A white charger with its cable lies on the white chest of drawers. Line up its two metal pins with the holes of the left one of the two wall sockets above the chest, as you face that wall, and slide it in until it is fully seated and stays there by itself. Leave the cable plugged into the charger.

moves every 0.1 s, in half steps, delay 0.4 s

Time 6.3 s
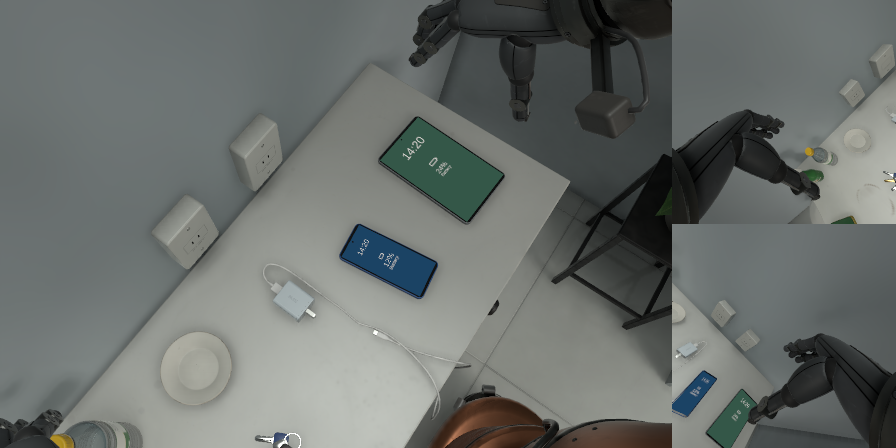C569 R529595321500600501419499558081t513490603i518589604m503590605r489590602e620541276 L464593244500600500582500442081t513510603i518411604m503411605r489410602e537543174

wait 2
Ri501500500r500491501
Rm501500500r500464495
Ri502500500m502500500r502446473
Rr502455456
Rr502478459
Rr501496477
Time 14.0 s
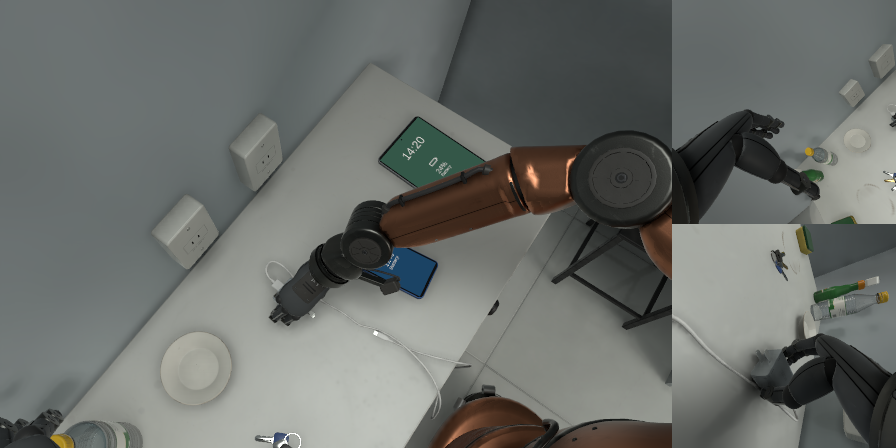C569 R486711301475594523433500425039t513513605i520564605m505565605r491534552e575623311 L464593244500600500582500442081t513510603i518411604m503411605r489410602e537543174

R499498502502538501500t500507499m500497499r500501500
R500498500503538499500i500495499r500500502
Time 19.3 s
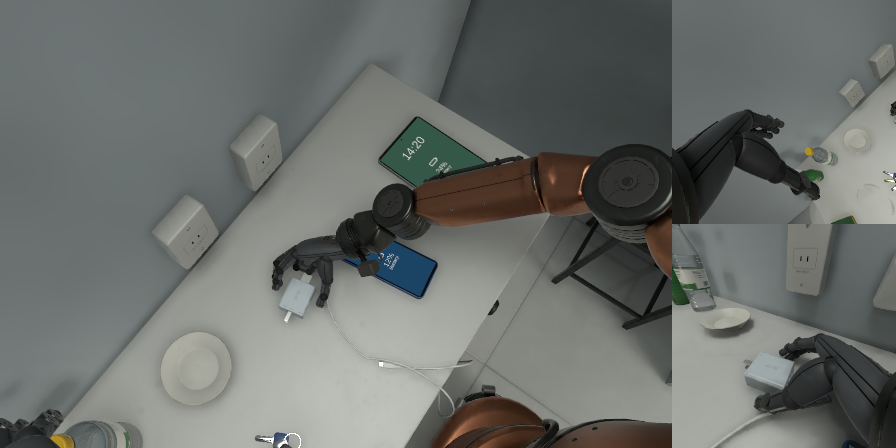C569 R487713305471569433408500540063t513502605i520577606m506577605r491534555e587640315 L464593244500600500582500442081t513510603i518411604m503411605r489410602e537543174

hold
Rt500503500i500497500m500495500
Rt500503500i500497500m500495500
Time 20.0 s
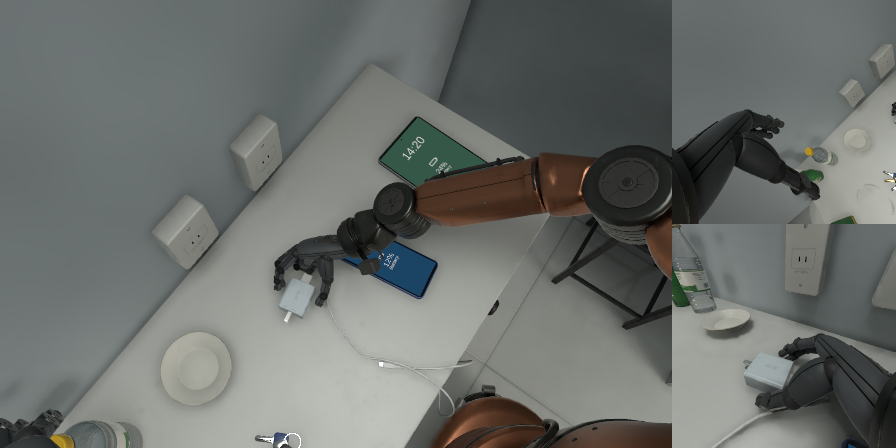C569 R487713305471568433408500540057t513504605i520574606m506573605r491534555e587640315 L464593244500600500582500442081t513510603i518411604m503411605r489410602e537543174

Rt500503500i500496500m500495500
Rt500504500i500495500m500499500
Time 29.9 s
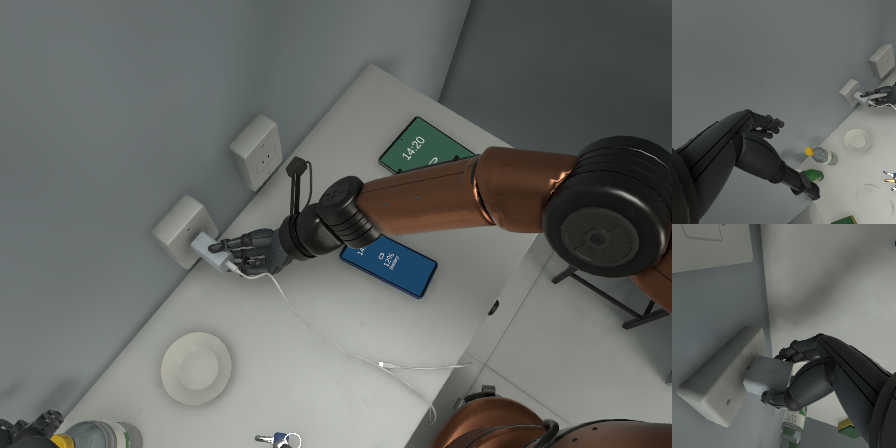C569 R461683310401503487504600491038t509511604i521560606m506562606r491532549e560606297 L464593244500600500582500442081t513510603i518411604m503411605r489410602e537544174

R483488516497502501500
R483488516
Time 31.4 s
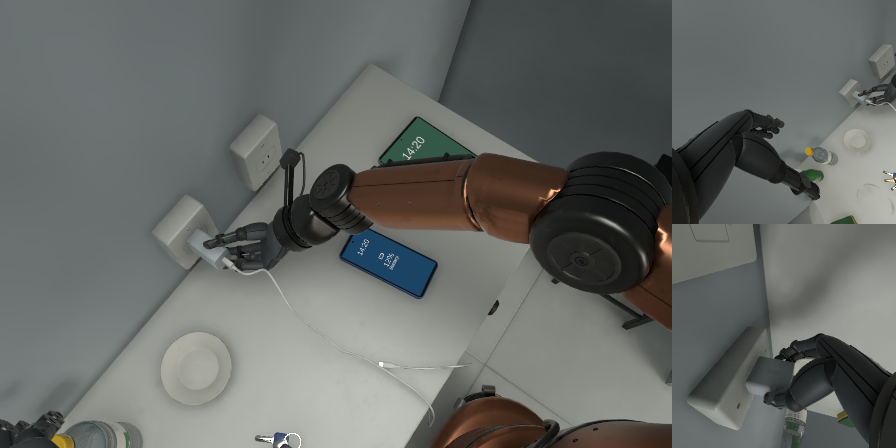C569 R459682312401504486506599485037t506511604i521560606m506563606r491532549e558608294 L464593244500600500582500442081t513510603i518411604m503411605r489410602e537544174

R502500496506502501500
R501502498
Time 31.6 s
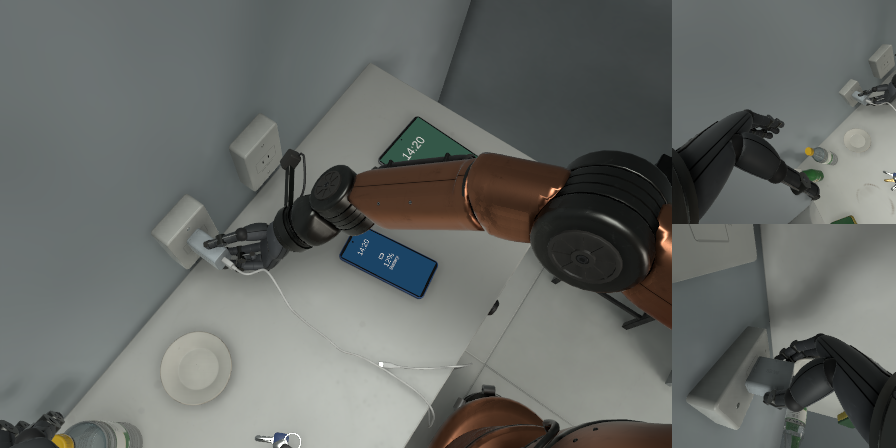C569 R459682312401504486506599486038t506511604i521560606m506563606r491532549e558608294 L464593244500600500582500442081t513510603i518411604m503411605r489410602e537543174

R501502498502500501500
hold
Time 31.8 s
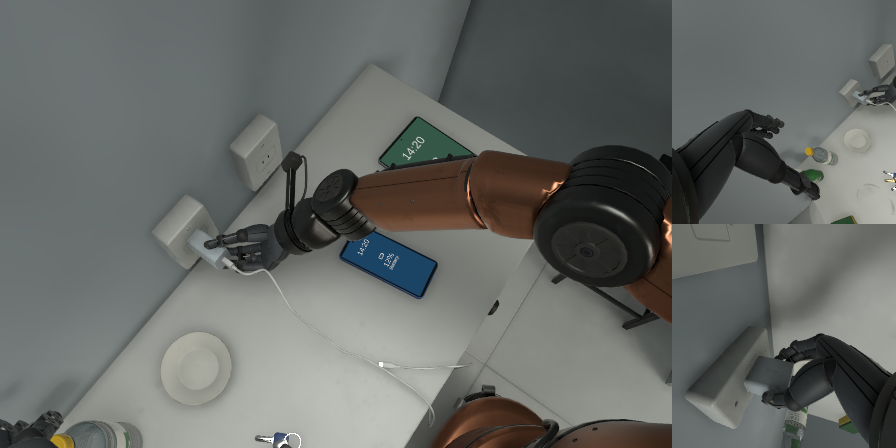C569 R459683311401503487505599489038t508511604i521560606m506562606r491532549e559607295 L464593244500600500582500442081t513510603i518411604m503411605r489410602e537543174

hold
Rt504532492i497483495m499484494
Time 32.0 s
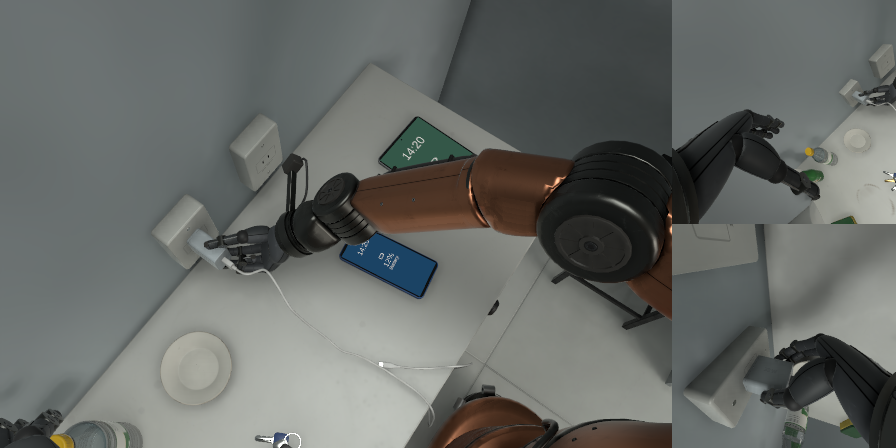C569 R459683311401503488504600492038t510510605i521560606m506561606r491532549e560607296 L464593244500600500582500442081t513510603i518411604m503411605r489410602e537543174

Rt501511499i499494499m500495499
Rt500499500i500501500m500501500
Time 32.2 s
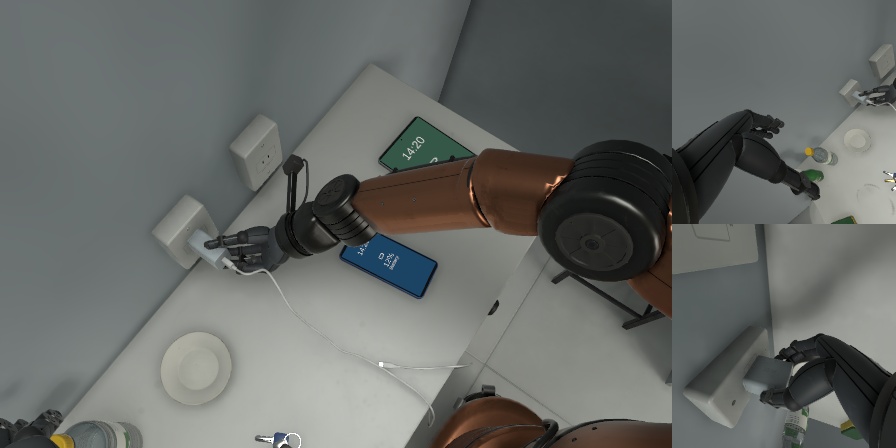C569 R459683311401503488504600492038t510510605i521560606m506561606r491532549e560607296 L464593244500600500582500442081t513510603i518411604m503411605r489410602e537543174

Rt500498500i500504500m500504500
Rt500496500i500506500m500506500
R500498500t501489499i500518499m499516499r500501503
Rt502489499i499516499r500501504
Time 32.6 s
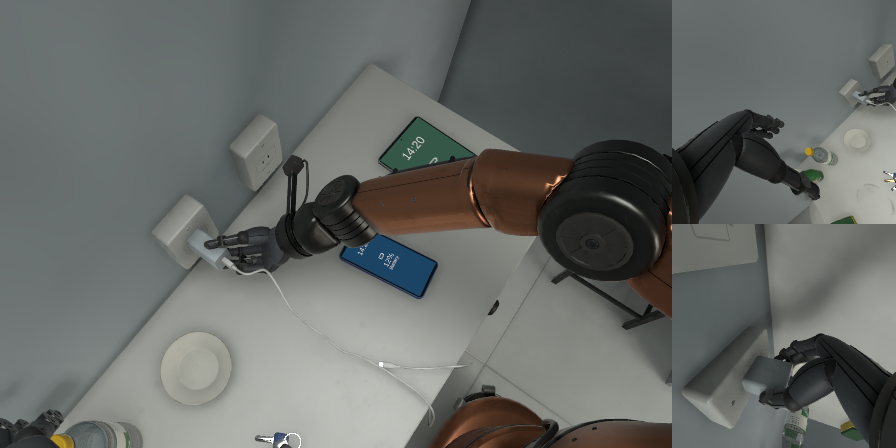C569 R459683311401503488504600493040t511508605i521560606m506561606r491532549e560607296 L464593244500600500582500442081t513510603i518411604m503411605r489410602e537543173

Rt501495499i499511499
R502498501t501501500m500503500r500501504
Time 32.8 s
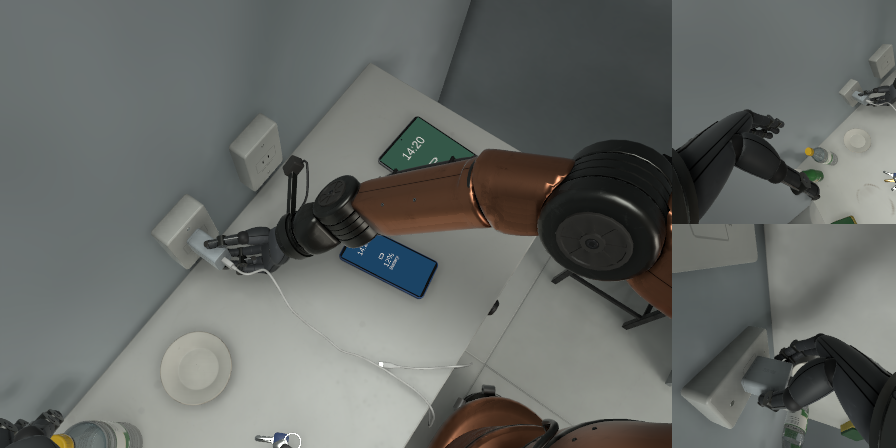C569 R460683311401503488504600493044t511506605i521562606m506563606r491532549e560607296 L464593244500600500582500442081t513510603i518411604m503411605r489410602e537543173

R506498501t500504500
R513498500t500503501
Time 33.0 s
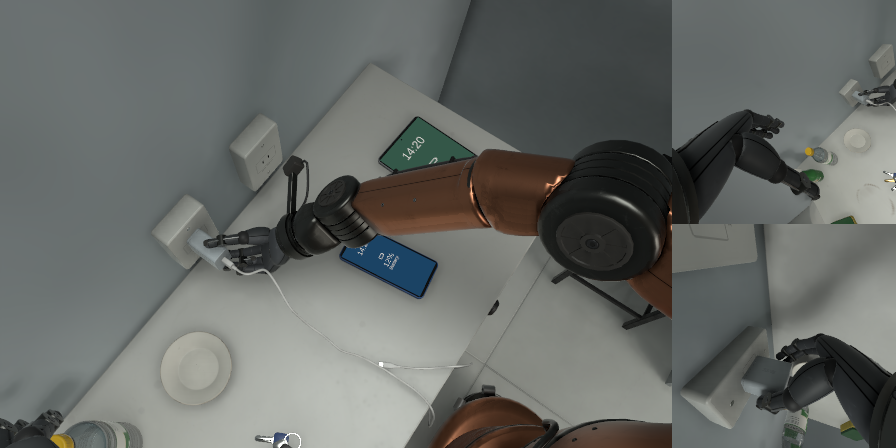C569 R460683311401503488504600493058t511501604i521571606m506572606r491532551e560607296 L464593244500600500582500442081t513510603i518411604m503411605r489410602e537543173

R523498503
R533498506
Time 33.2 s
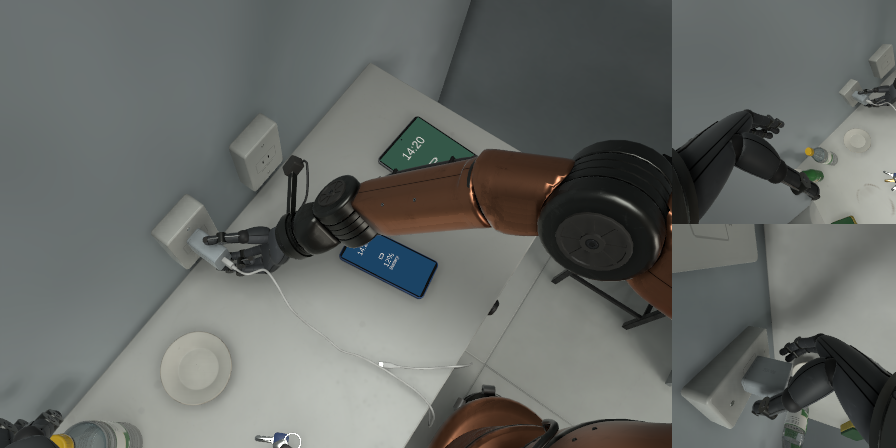C569 R459683311401503488504600493068t512497604i520577605m505577605r491533553e560607296 L464593244500600500582500442081t513510603i518411604m503411605r489410602e537543174

R543494505
R552490505
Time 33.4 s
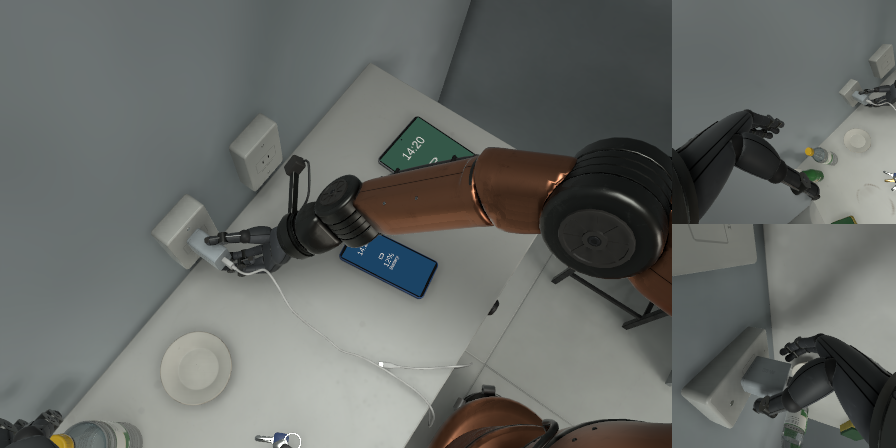C569 R460683311401503488504600493066t512500604i520578605m506578605r491533555e560607297 L464593244500600500582500442081t513510603i518411604m503411605r489410602e537544174

R560482507
R564474507
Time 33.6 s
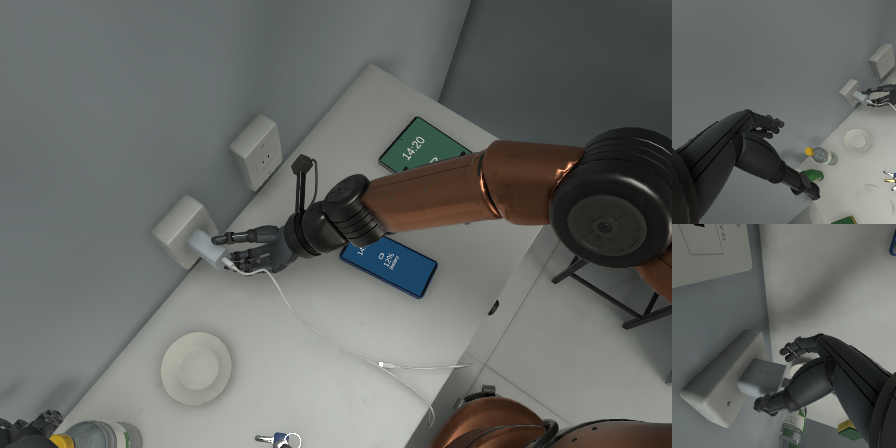C569 R463683311401503488504600493065t512500605i520578605m506578605r491533555e562606299 L464593244500600500582500442081t513510603i518411604m503411605r489410602e537544174

R562470506e551458527
R556470505
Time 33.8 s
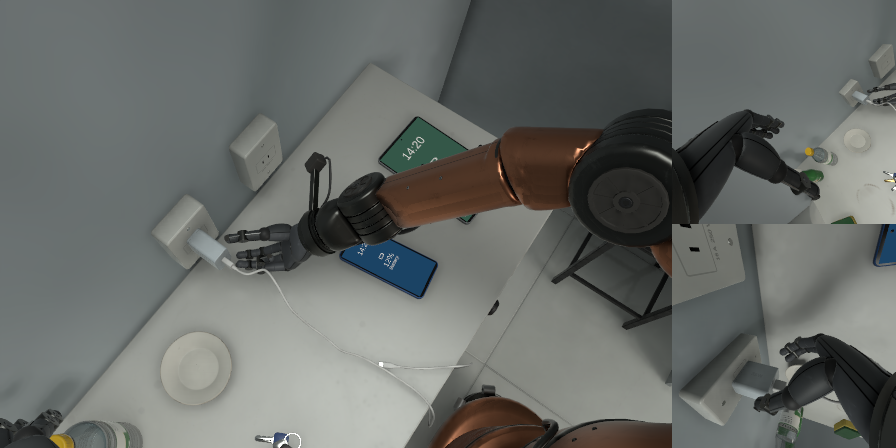C569 R468682312401503488504600493065t512501605i520578605m506578605r491533555e566603302 L464593244500600500582500442081t513510603i518411604m503411605r489410602e537544174

R544478503
R529486502
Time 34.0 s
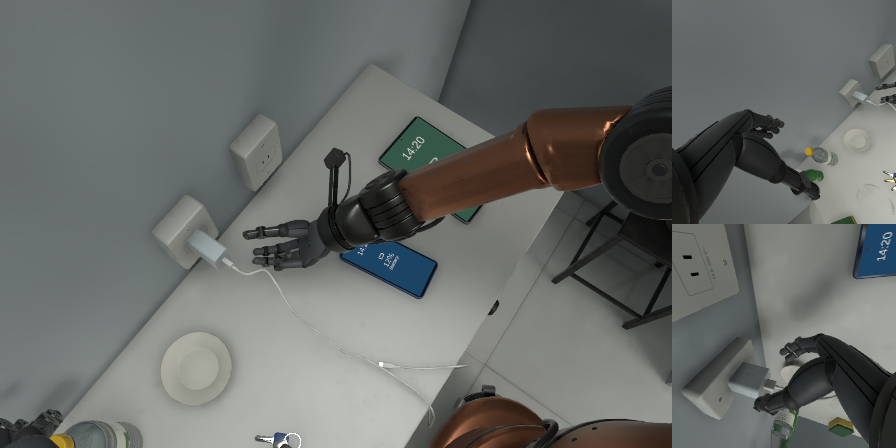C569 R473681313401503488504600493064t512501605i520578605m506578605r491533555e572600307 L464593244500600500582500442081t513510603i518411604m503411605r489410602e537544174

R513492500
hold
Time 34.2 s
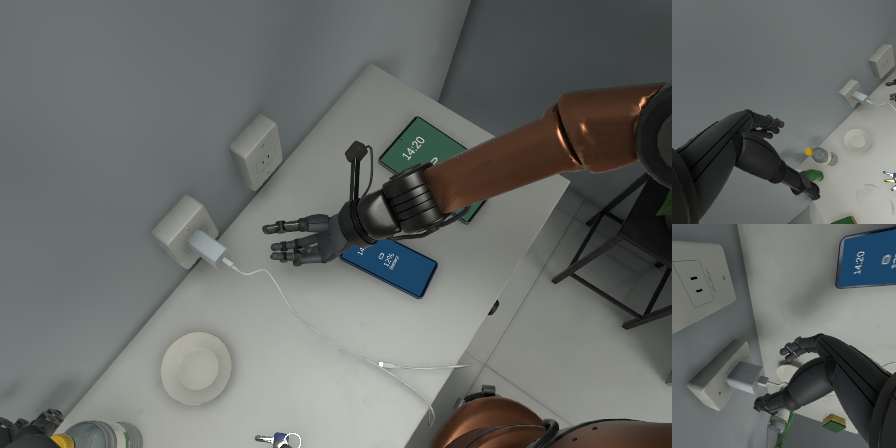C569 R482677314401503488504600493064t512501605i520578605m506578605r491533555e578596310 L464593244500600500582500442081t513510603i518411604m503411605r489410602e537543174

hold
hold
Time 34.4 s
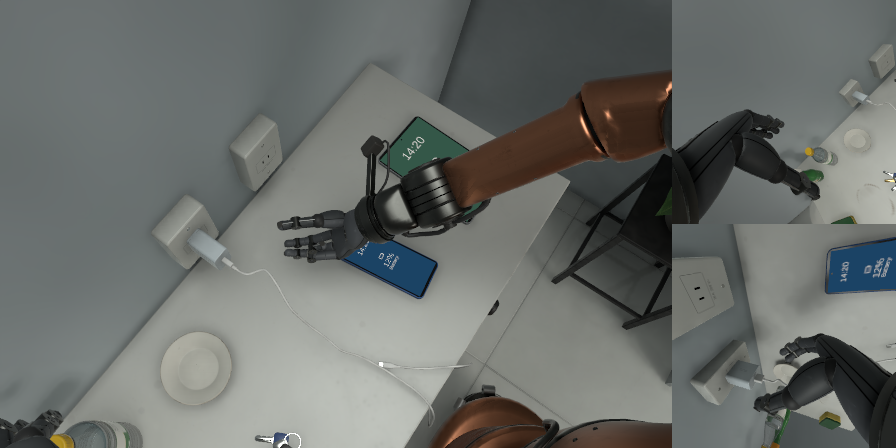C569 R485675314401503488504600493064t512501605i520578605m506578605r491533555e582592312 L464593244500600500582500442081t513510603i518411604m503411605r489410602e537543174

hold
hold
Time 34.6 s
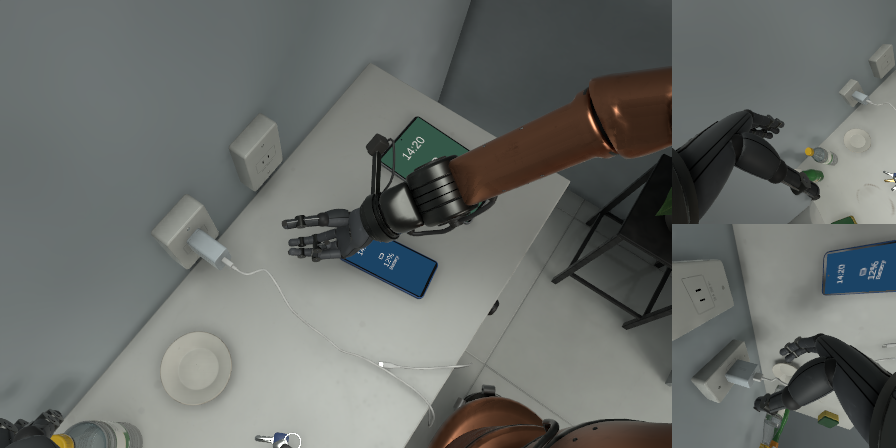C569 R487674314401503488504600493064t512501605i520578605m506578605r491533555e583591312 L464593244500600500582500442081t513510603i518411604m503411605r489410602e537543174

hold
hold
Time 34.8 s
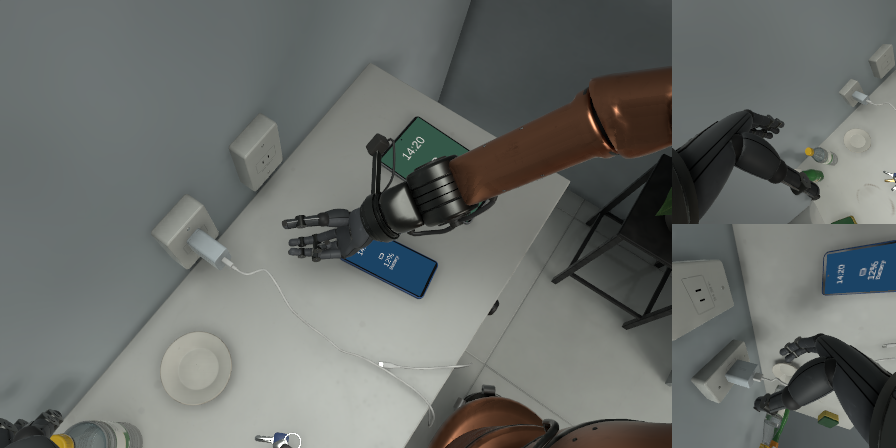C569 R487674314401503488504600493064t512501605i520578605m506578605r491533555e583591312 L464593244500600500582500442081t513510603i518411604m503411605r489410602e537543174

hold
hold
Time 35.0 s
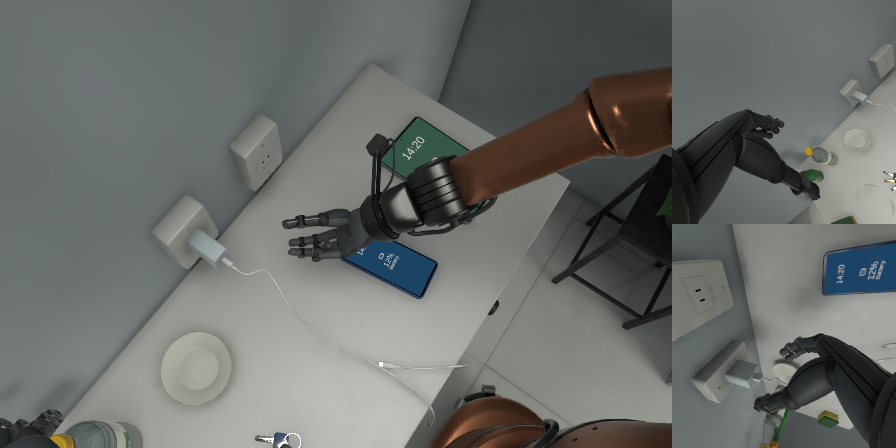C569 R487674314401503488504600493064t512501605i520578605m506578605r491533555e583591312 L464593244500600500582500442081t513510603i518411604m503411605r489410602e537543174

hold
hold
